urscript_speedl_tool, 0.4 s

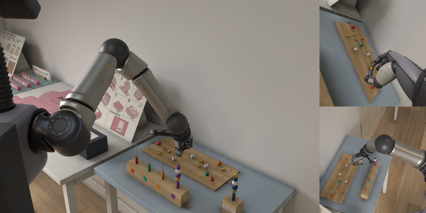R 76 661 1032, 1 100 0, 38 -1 92, 4, tips 14 26 90, 15 47 92, 6 37 59, -8 34 53. Base. Camera 764, -1 41 91, 100 1 0

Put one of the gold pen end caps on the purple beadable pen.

speedl(in_tool([-0.043, -0.191, -0.095, 0.00, 0.00, 0.00]), a=5)
rq_move(248)
set_thumb([0.000, 0.000, 0.000])
set_index([0.000, 0.000, 0.000])
set_middle([0.000, 0.000, 0.000])
set_ring([0.000, 0.000, 0.000])
set_base([0.000, 0.000, 0.000])
